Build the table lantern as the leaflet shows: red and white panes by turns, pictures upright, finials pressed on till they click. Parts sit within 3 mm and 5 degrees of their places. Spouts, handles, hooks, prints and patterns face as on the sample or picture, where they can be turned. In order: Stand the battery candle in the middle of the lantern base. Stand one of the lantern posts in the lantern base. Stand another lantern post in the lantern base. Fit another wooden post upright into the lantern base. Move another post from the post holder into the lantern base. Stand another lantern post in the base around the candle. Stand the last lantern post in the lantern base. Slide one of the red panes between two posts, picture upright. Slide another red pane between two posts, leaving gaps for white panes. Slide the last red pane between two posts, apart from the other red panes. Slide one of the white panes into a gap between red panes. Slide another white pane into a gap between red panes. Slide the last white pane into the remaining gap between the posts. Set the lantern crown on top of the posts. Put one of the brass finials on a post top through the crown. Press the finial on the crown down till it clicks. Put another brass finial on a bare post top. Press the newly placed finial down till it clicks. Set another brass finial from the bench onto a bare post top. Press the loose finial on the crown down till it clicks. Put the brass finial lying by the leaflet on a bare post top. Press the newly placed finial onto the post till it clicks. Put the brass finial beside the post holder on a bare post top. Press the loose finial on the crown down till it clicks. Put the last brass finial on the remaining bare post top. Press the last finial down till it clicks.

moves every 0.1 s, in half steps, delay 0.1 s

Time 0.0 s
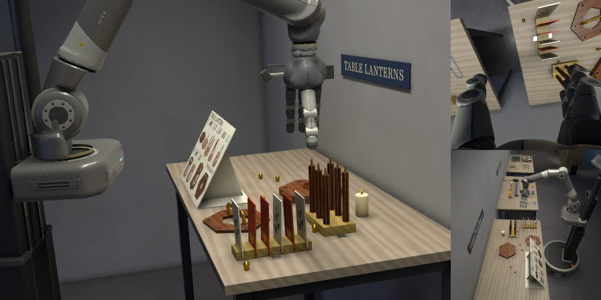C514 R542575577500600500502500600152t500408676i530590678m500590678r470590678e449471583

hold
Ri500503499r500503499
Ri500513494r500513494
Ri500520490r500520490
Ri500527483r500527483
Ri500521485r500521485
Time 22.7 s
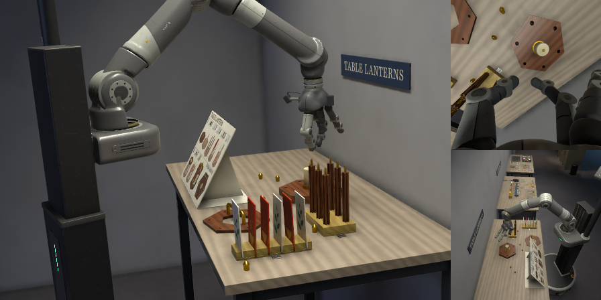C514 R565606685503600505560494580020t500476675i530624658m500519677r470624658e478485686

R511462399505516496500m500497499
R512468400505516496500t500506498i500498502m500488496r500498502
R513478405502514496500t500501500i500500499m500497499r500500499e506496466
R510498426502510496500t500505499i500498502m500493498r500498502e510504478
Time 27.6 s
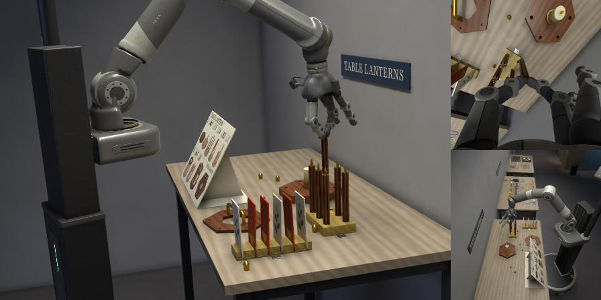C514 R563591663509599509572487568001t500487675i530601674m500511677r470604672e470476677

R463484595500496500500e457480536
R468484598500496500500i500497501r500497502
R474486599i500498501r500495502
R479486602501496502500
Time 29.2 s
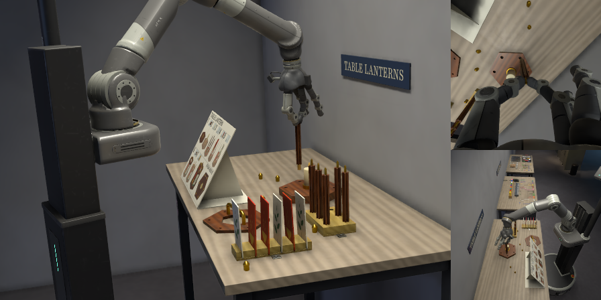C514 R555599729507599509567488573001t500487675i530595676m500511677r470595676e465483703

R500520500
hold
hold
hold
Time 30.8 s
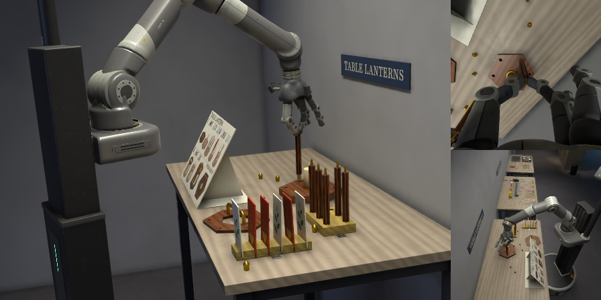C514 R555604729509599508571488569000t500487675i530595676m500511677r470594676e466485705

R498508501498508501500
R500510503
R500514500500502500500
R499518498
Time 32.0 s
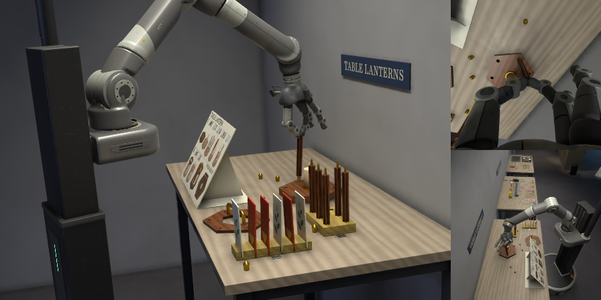C514 R556607729511599509574486565000t500492671i530595676m500514676r470594676e467486706

R493534501
hold
hold
R496524501
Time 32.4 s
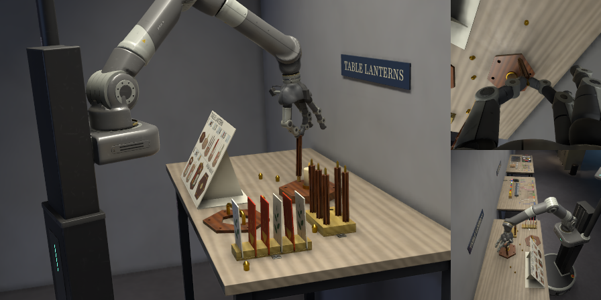C514 R555607729510599508575487565000t500491672i530595676m500514676r470594676e467486706

R496514501
R496500501
R497488500
R499486498498494501500
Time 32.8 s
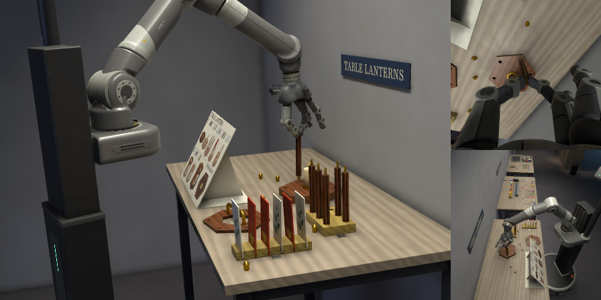C514 R555605729508599508575489565000t500489674i530595676m500512678r470594676e466486705

R500488497499490498500
R502494499499488498500
R502496499500488500500
R503496497500490500500
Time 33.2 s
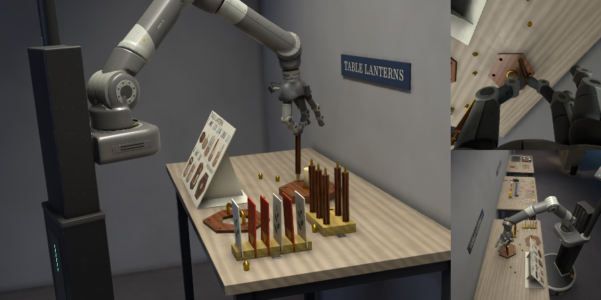C514 R555604729508599508569489572000t500488674i530595676m500512678r470594676e466485704

R502496496500492500500
hold
hold
hold
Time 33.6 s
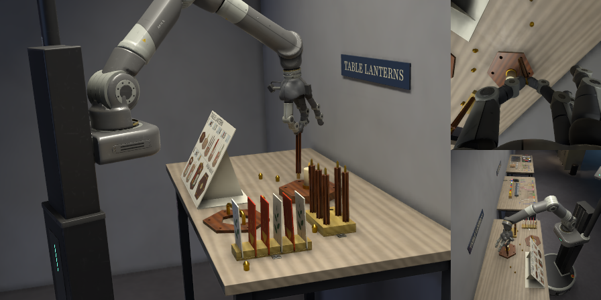C514 R555603728508599508566489574000t500488674i530595676m500512678r470594676e466484703

hold
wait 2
R497504500500502497500
R497508500500504494500
R497510500502504493500
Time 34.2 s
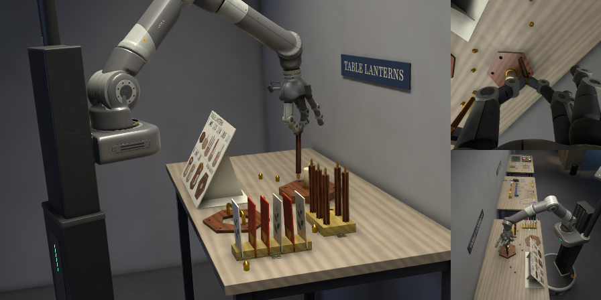C514 R555604728510599508567488573000t500488674i530595676m500512678r470594676e465484704

R497512500
R499514498500502497500
R499518498
R500526500
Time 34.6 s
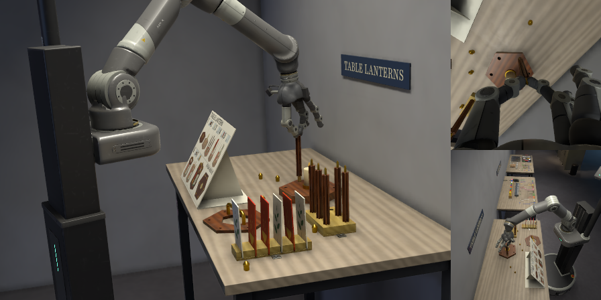C514 R554607728513599508568485572000t500488674i530595676m500512678r470594676e465484704

R499534498e510516512
R499546498
R497552500
hold
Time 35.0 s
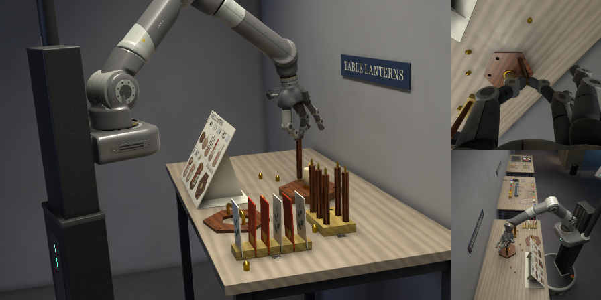C514 R555610728514599509568484572000t500490673i530595676m500513677r470594676e466486705

R496528498
R494514500
R497504500
R497504500
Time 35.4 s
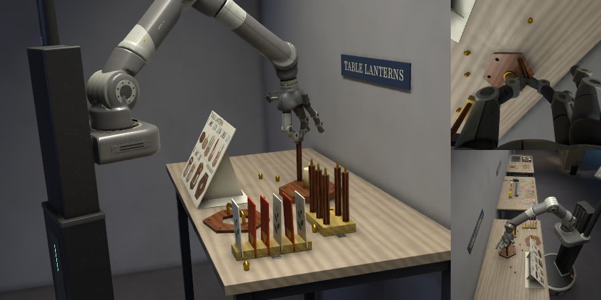C514 R554611728514599509568484572000t500489673i530595676m500513677r470594676e466486705

R499504498
hold
hold
R500500500500500500500
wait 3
Rt500509496m500483492
Rt500502499m500497499
Rt500499500m500501500
Rt500497500m500502500
Rt500496500m500503500
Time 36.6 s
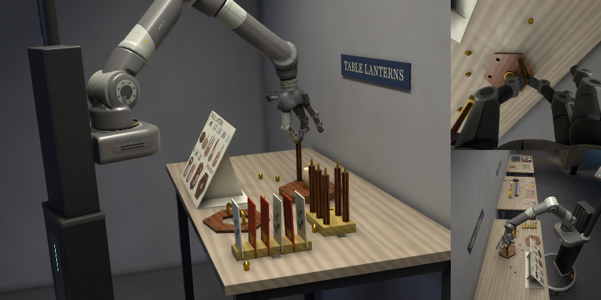C514 R554610728513599508568485572004t500487674i530595676m500515678r470594676e466485705

Rt500494500i500505497m500505499r500506497
Rt500492501i500516491m500504500r500516491
Rt500495501i500520488r500517491
R500496500t500497501i500519488r500516490
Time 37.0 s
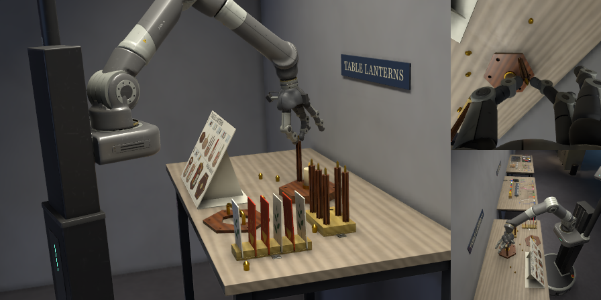C514 R554611728513599508568485572015t500480675i530609669m500519678r470607669e466486705

R500488500i500514490r500513490
R500474497t500499501i500509493r500512491
R499456493i500505495
R500446476i500503497r500504496
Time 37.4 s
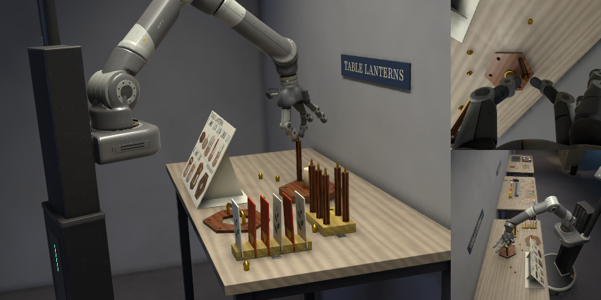C514 R554605728513599509568485572017t500479676i530622659m500519678r470623658e464483704

R499452446500502503500r500501499
R501466418
R504480400501502502500
R500490392500504503500
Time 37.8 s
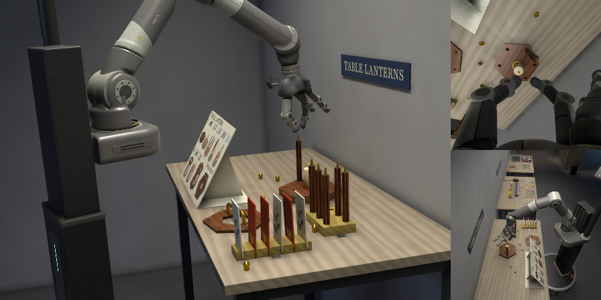C514 R555597712513599509569485571017t500479676i530624657m500519678r470625657e462477694

R500494389500504503500
R500496389500504503500
R500496389e507492465
R502494388500504503500
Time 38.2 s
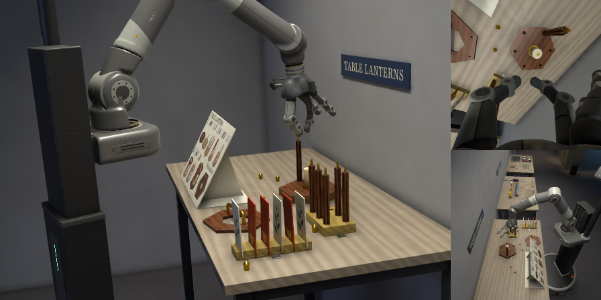C514 R555596687511599509571486569017t500479676i530624657m500519678r470625657e464474685

R500494389
R502498388498504501500
R500502389498504501500
R499510401500502503500
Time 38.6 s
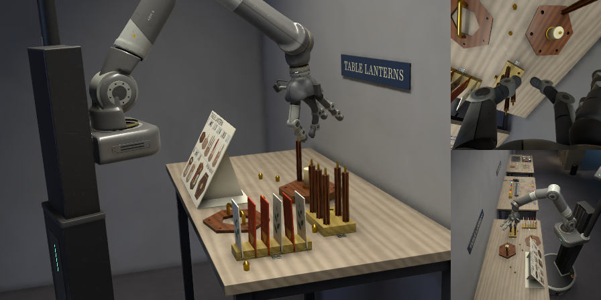C514 R555595662510599508573487567017t500479676i530624657m500519678r470625657e467473676

R501524421500502503500
R501534446
R500534476
R500524494
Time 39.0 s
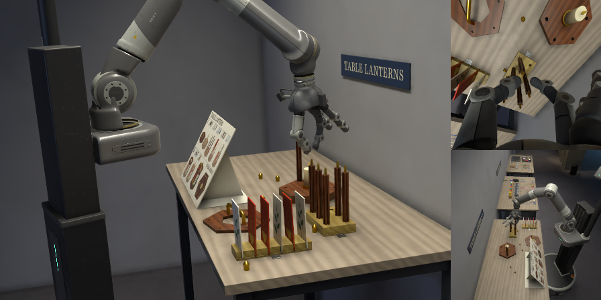C514 R555601650509599509574488567017t500479676i530624657m500519678r470625657e472476671

R499512498
hold
hold
hold
hold
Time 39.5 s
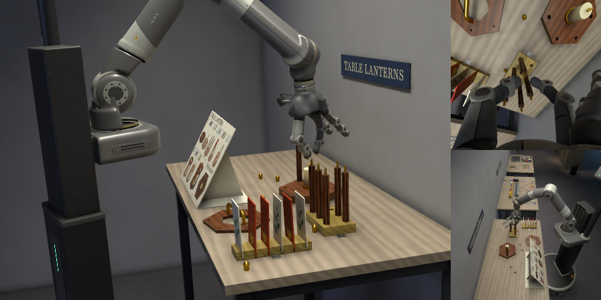C514 R555603650509599508574488567017t500479676i530624657m500519678r470625657e473477671

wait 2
R500506500
R500516500
R498526501
R498532501
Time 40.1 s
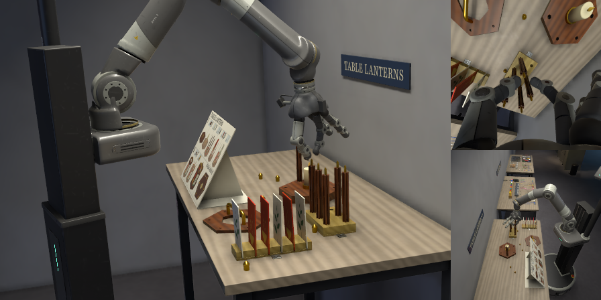C514 R555605650509599508574488567017t500479676i530624657m500519678r470625657e474478671

R500528500
R500518500
R500508500
hold
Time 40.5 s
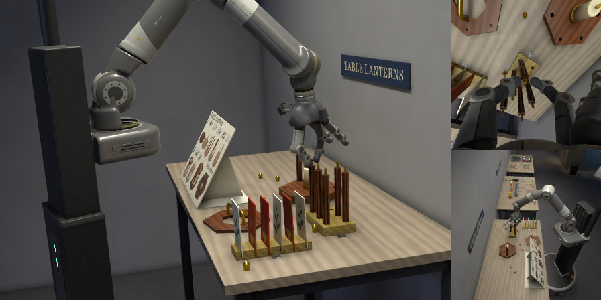C514 R555611650509599508574488567017t500479676i530624657m500519678r470625657e476480671

hold
Rt500504500m500496500
Rt500505500m500495500
Rt500505500m500495500
Rt500505500m500495500
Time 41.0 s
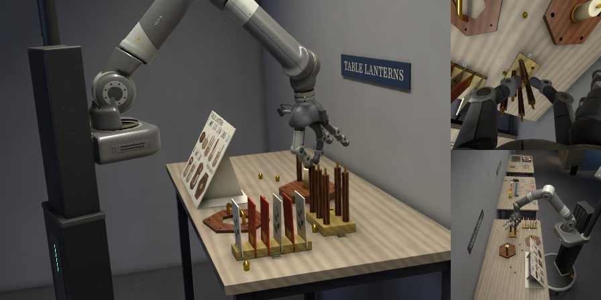C514 R555611650509599508574488567010t500482676i530624657m500515678r470625657e476480671

Rt500505500m500495500
Rt500505500m500495500
Rt500502499m500496498
Rt500507497i500496504m500487494r500495504
